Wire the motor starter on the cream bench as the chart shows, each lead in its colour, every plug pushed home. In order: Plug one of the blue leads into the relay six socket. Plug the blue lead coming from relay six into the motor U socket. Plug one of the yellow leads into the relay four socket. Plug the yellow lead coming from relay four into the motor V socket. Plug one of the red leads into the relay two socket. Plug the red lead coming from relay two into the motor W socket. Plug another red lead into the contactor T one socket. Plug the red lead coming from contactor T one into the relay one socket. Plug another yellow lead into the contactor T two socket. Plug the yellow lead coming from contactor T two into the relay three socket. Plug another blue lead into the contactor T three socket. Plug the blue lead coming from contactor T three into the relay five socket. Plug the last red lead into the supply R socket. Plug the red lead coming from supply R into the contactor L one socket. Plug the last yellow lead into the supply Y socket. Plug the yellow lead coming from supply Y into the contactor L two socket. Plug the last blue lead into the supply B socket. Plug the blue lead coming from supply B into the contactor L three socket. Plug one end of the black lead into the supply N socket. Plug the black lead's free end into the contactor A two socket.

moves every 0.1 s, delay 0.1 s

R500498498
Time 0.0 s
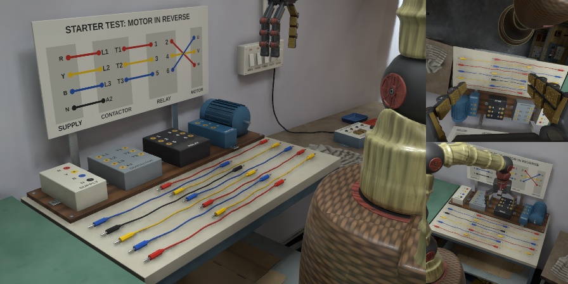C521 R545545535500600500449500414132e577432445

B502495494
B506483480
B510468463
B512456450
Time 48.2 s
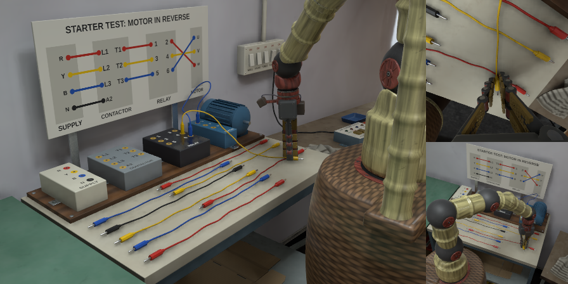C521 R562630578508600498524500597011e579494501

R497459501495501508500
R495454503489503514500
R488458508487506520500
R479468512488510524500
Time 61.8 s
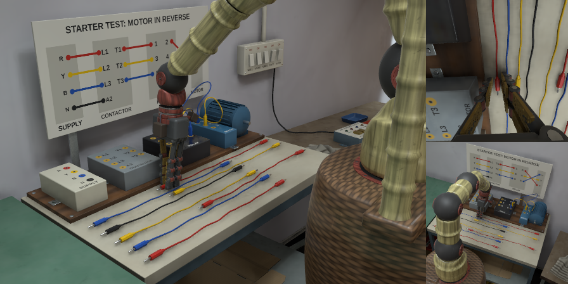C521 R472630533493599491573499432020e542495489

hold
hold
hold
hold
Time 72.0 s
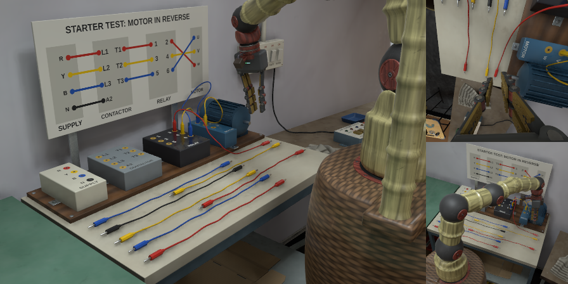C521 R541601607513599504416509554020e569499511

R508531502502514505500
R502528499
R498521498501500500500
R499516498
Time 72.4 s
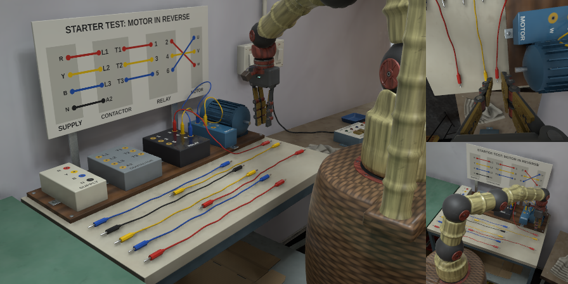C521 R546614609505600504431500573020e573503514

R500507499
hold
hold
R500498498
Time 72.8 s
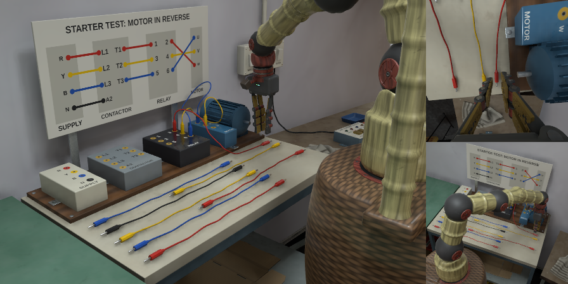C521 R545619609505600504431500572020e572506515

hold
hold
R500498497
R499498497
R499498497
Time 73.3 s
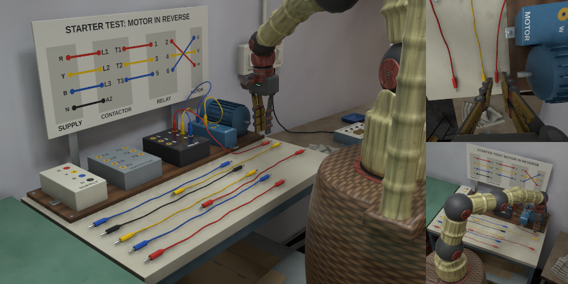C521 R545619609505600504431500572020e572505515

hold
hold
R501504499
R502510499500501500500
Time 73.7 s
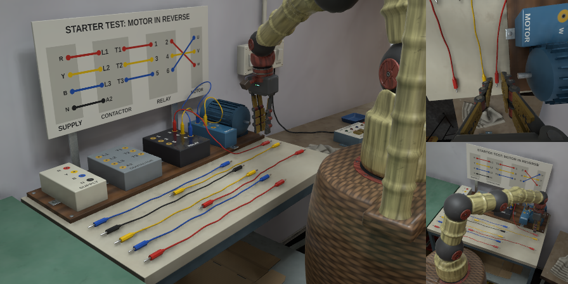C521 R545619609505600504431500572020e572505515

R502513498
R501511499501501500500
R501511499
R501511498
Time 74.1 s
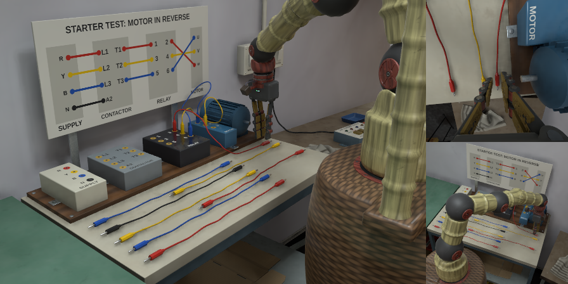C521 R546625609505600504432500573020e572508516

R500510498
R500508499
R500505499
R500502499
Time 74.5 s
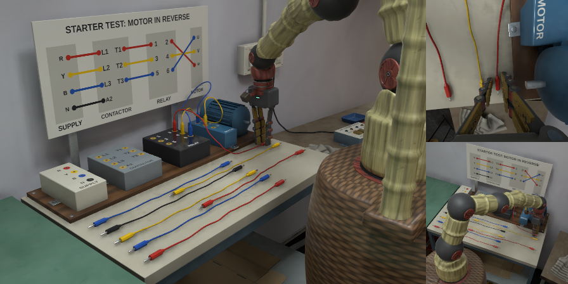C521 R546630609505600504432500573020e571510517

hold
hold
R500500498500500500480
hold
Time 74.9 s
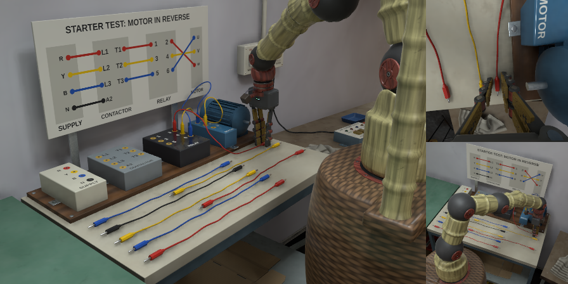C521 R546630609505600505432500573020e571511518

hold
hold
hold
R501500498
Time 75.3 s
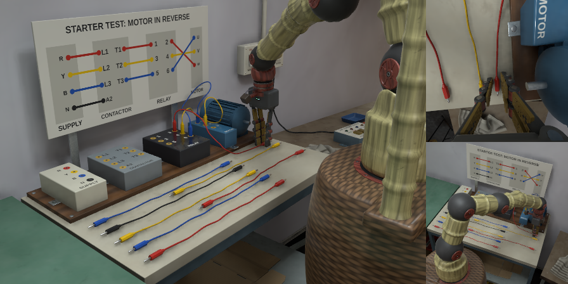C521 R546630609504600505432499573018e571511518

hold
hold
hold
hold
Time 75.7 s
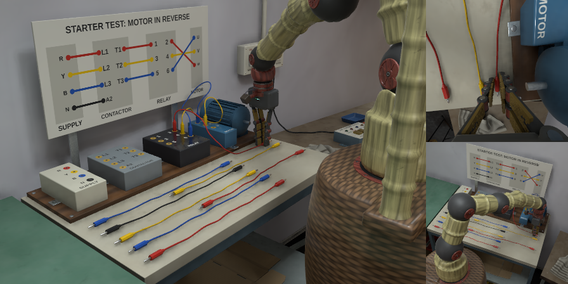C521 R546631609505600505432500573011e571511518

R501486498
R501473498499501501500
R500462500493504508500
R500461499486507515500
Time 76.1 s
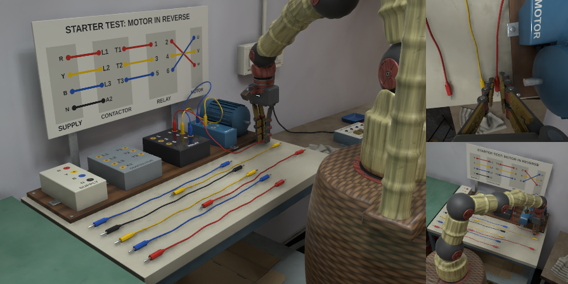C521 R546626609504600505432499574011e572508516

R498464501484512521500
R495471499484516523500
R492477496486520524500
R490480495489522524500
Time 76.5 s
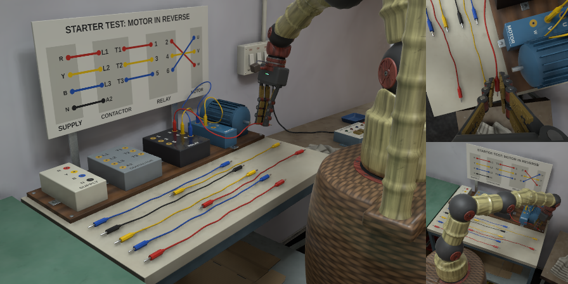C521 R545612609477596486445499584011e579504523

R489484492492522525500
R488486491493522526500
R487488491495522527500
R487490490497521527500
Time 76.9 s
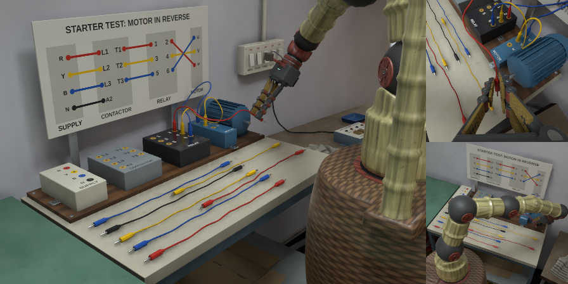C521 R540605607441580487475497597011e588503521

R486492488499521527500
R485492488501521527500
R483493487502522527500
R480494487503523526500
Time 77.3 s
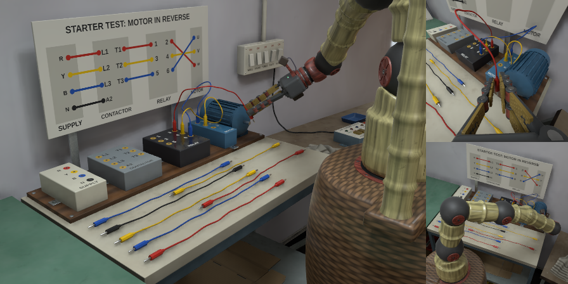C521 R534602603415552508507495600011e593505511

R476494487504524524500
R472494489505524522500
R467494496505524518500
R463495504504524513500
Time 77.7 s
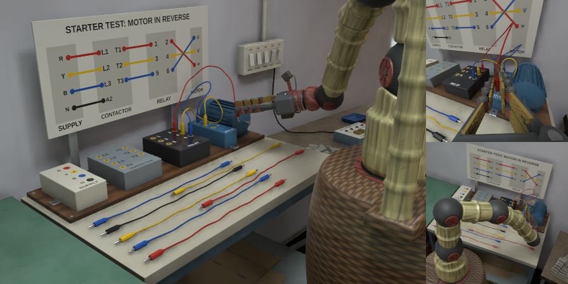C521 R524600598411519540541498591011e590503507

R466497511502524508500
R473501514501523503500
R481506513501515501500
R487510510500507500500
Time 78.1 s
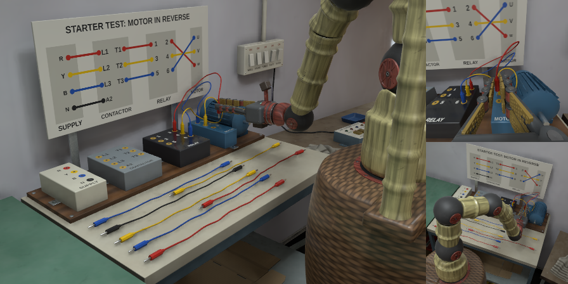C521 R510599603427507568569501573011e576504505

R494512506
R499511502
R502507499
R501501498
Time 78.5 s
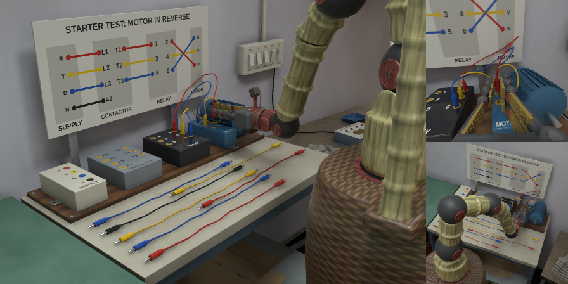C521 R506604606432507573573501569011e572508507

hold
hold
R500500499
R501501499
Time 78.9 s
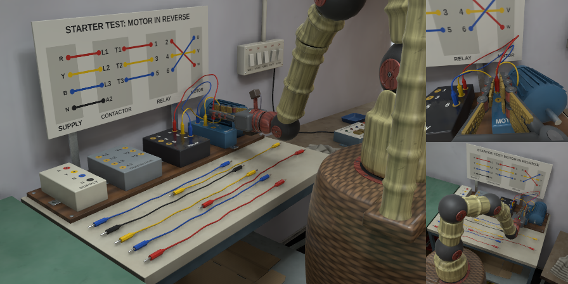C521 R506605606432507573573501568011e572509507

R501503499
R501505499
R500506499
R500505499
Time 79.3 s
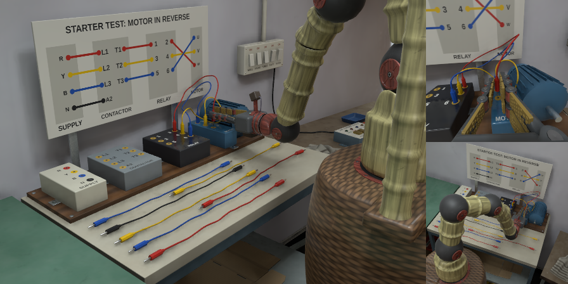C521 R506607606432507573573501569011e572511508

R500503499
R500503498
hold
hold
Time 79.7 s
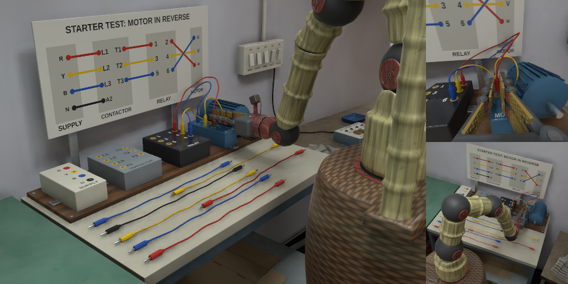C521 R506609606432506573573501568011e571512509

hold
R501502498
R501505498e497504507
R501507498
R501507498499500499500
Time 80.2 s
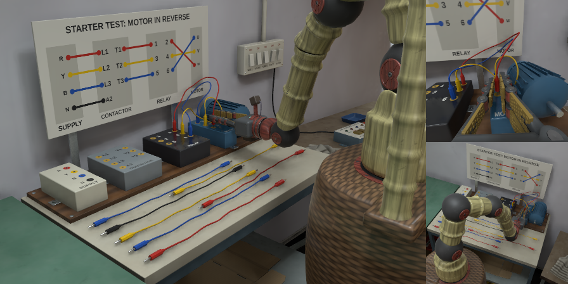C521 R507610606432506573573501568011e571513510

R501506497499500498500
R501507496498500498500
R502509496
R502511495497500498500
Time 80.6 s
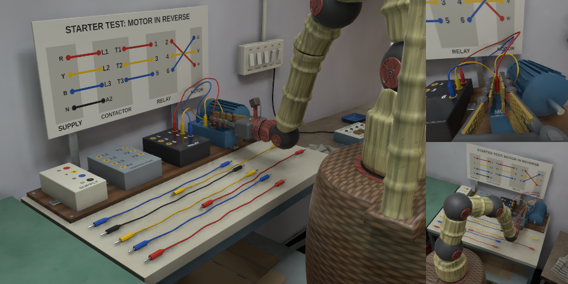C521 R506611606432506573573501568011e571514511

R502513495
R502511494
R503511494497500497500
Re492492520
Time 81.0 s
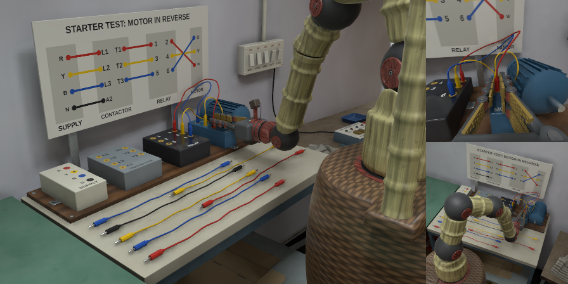C521 R506612606432506573573501568011e570515511

Re493492520
Re493494518
Re493495516
Re494495516
R502510495
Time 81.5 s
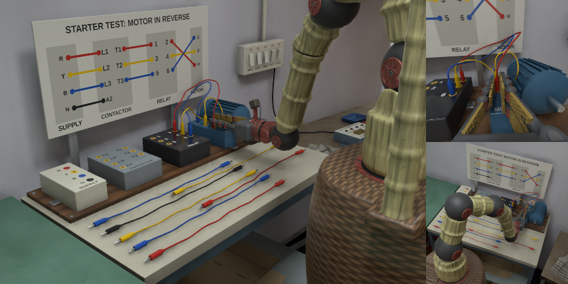C521 R506612606432507573573500568011e570514513

R501505496498500498500
R501501498499500499510
R501500498499500499509
R501499498
Re493493516
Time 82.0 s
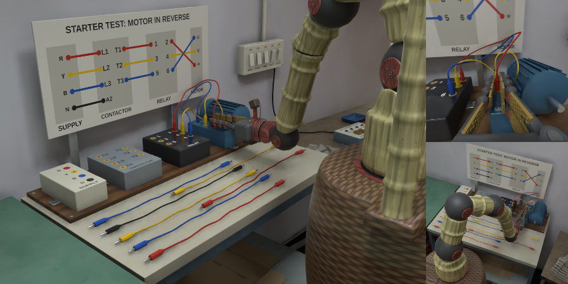C521 R506612606432507573573500568011e570514512

Re494494516
Re494496514
Re495498511
Re495499509
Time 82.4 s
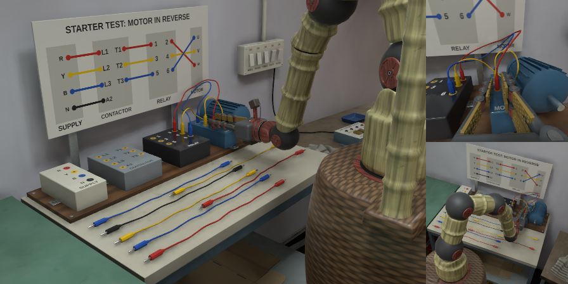C521 R507613606432508573573500568020e570512514

Re495499510
Re496500509
Re496500509
Re496500509
Re496500509
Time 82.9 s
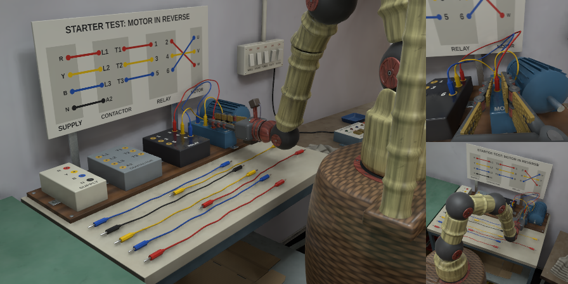C521 R507613606432508573573500568020e569512514

R502497497
R509495490
R517490481500499500500
R525480472502494496500
R528471468506489491500
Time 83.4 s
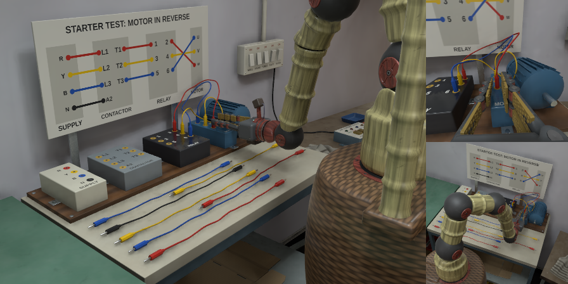C521 R510611602432508572573500569020e572509512

R523468464510483485500
R514472461514478480500
R504480458517475476500
R496489455519475474500
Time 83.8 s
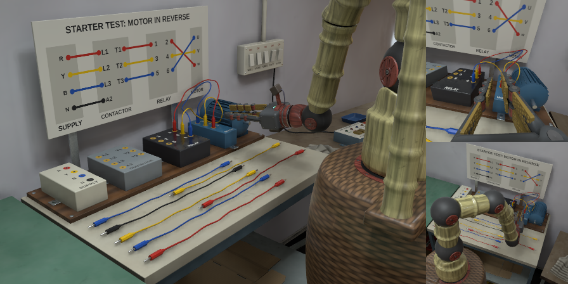C521 R520600587420515558554477581020e583494505

R492494454521474474500
R491496455521473474500
R492497459521470476500
R493498463521467478500
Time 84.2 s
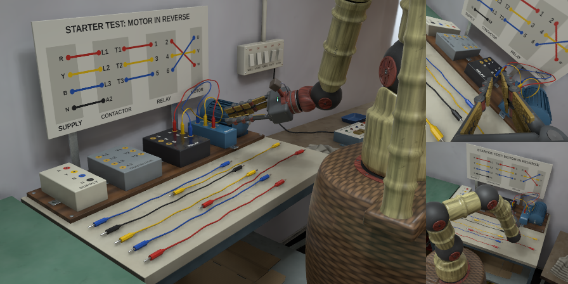C521 R517597569413535534508441580020e586481495

R494501465521465480500
R494500467522464481500
R495501468522462482500
R495500470522461484500
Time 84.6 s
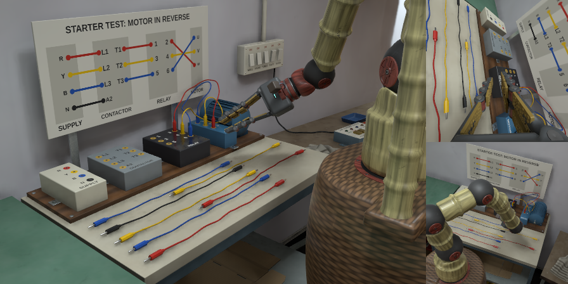C521 R514598554417555507455426549020e585474490

R495500472521461486500
R495500472520460487500
R495501474520459489500
R495501475520459491500
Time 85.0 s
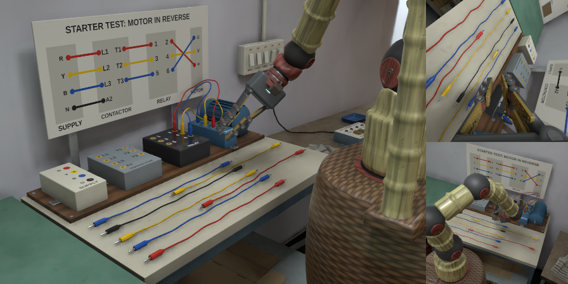C521 R512598541434573484427432492020e581469487

R495501476519458492500
R495501476519458493500
R494502477518457495500
R494502478516457496500
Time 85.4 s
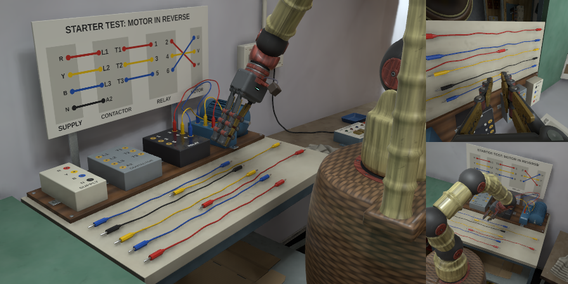C521 R509600531457586473443451433020e576467484

R494502480515457497500
R493503480514457498500
R492504478514457499500
R491506476514457499500
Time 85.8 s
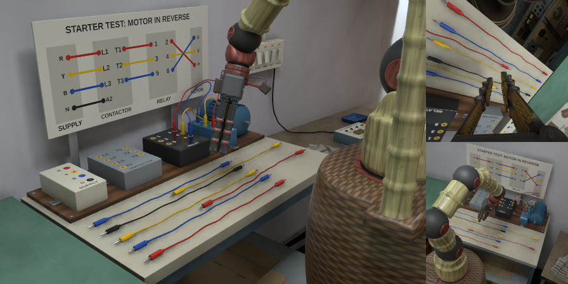C521 R506602522479594474496472404020e570466480

R491510473514458500500
R491515473514460501500
R492523478513464501500
R494530486511470501500
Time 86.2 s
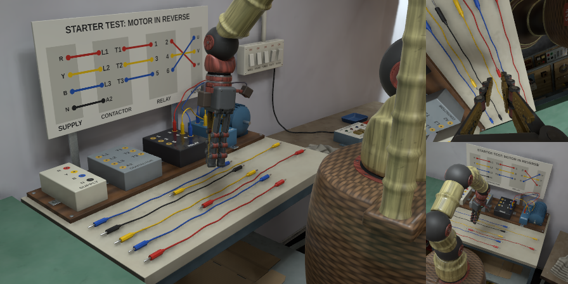C521 R502607512493599486554492416020e566466473

R498532493506483501500
R501528498502494501500
R502522501
R502516501
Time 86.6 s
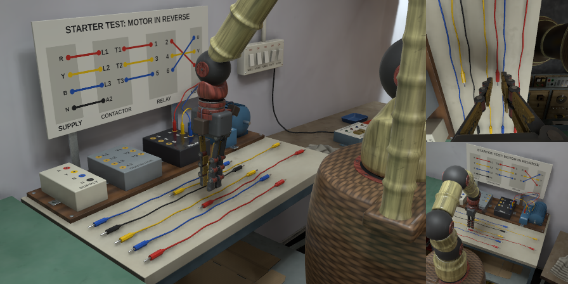C521 R500620508496600495576500435020e561472473

R502508500
hold
hold
hold
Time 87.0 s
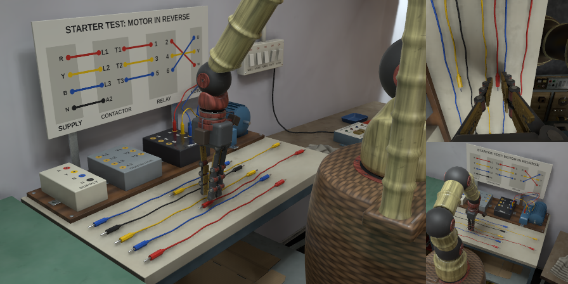C521 R500625508495600495576500435020e559474474

hold
hold
R502498501
Re490495508
R502498501
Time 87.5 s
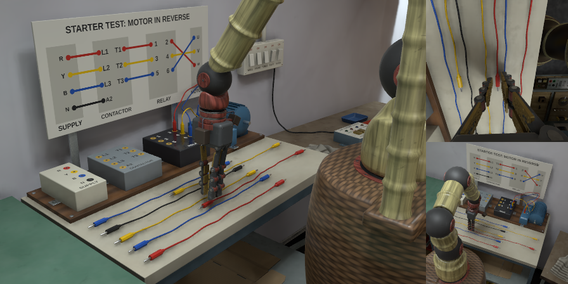C521 R500624508495600495575501434020e559474474

hold
hold
R501501498500501500500
R501505497499502500500
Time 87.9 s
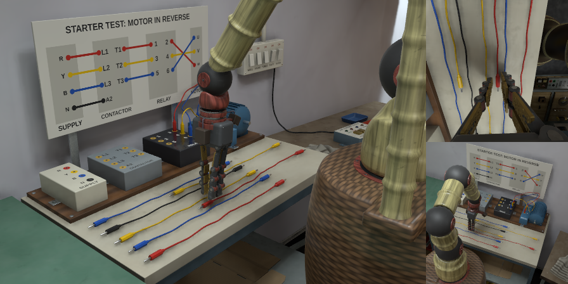C521 R500625508495600495575501434020e558473475

R500508497
R500509499500501500500
R502509500
R502507500
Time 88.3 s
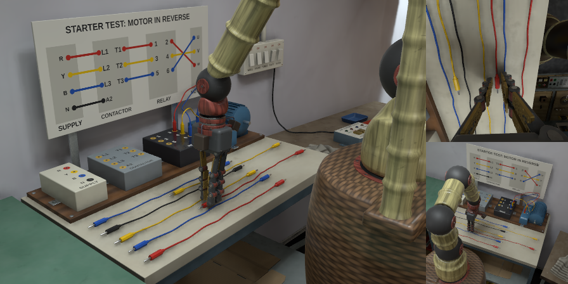C521 R500629507496600495574500433020e556475476

R502504500
R502504500500500500480
hold
hold
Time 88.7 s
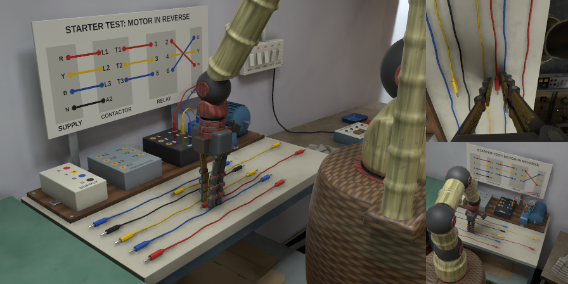C521 R500630507496600495574499432020e555476476

hold
hold
hold
hold
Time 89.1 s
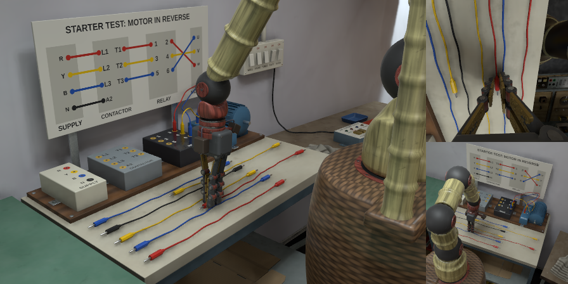C521 R500630507497600494574498432011e554477477

hold
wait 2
R505491507
R510478513501499501500
R512464521503495495500
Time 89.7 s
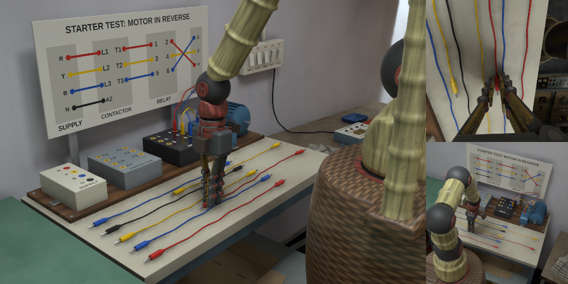C521 R501629508496600495574499432011e555476477

R512458528507492488500
R503461535510488483500
R495469540513485481500
R490476541516482482500
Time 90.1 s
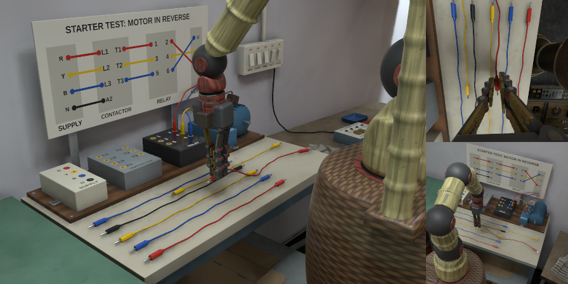C521 R504614519509600503580494441011e557469476

R489481538518480484500
R489483534520478486500
R488484532522477488500
R485486531524477491500
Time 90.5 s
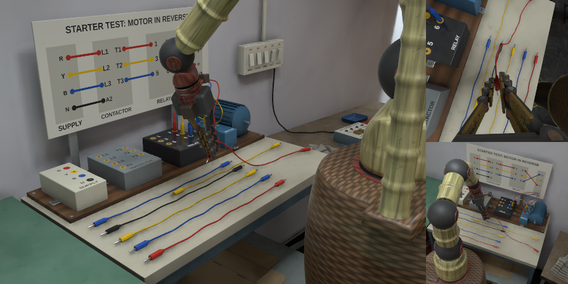C521 R500606535528591530592485463011e548472476

R483487530525478494500
R479488527526478497500
R475489524526478500500
R470490519526477503500
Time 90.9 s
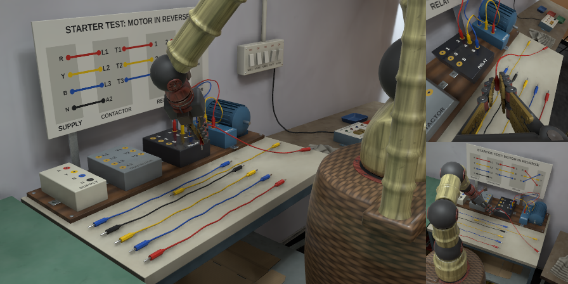C521 R493602548521572567598483488011e546477472

R467493514525477505500
R464495509523476508500
R461496507521476510500
R457497506519476511500
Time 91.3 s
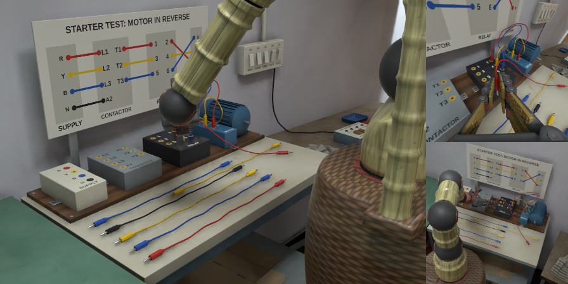C521 R479599555493544589598488514011e546487469

R454498506517476512500
R452499507513475513500
R453501507510475512500
R458501506507477510500
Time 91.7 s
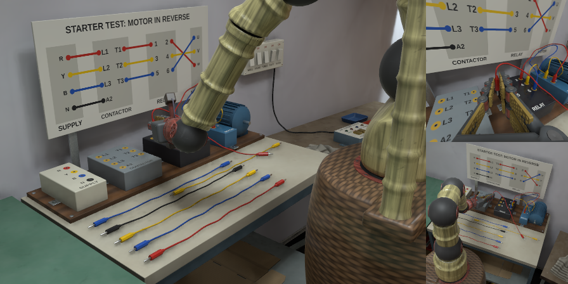C521 R460599558458518589590496543011e543500473

R464502504504480507500
R473505503502487504500
R481508502
R490510500
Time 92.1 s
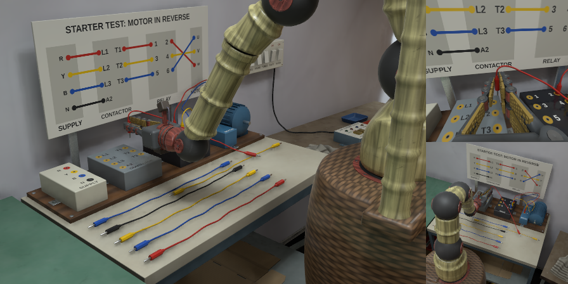C521 R444601561435507576576501565011e541509480

R496510499
R501506499
hold
hold
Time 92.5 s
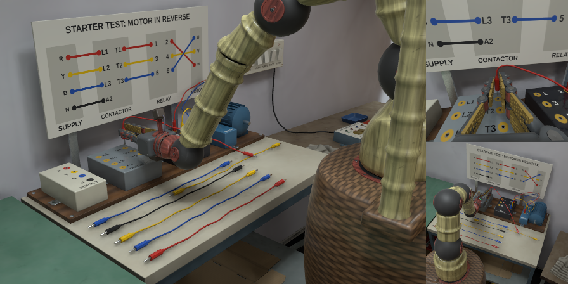C521 R441606561434507575575501566011e538513481

hold
R501500500
R501502500
R501503500
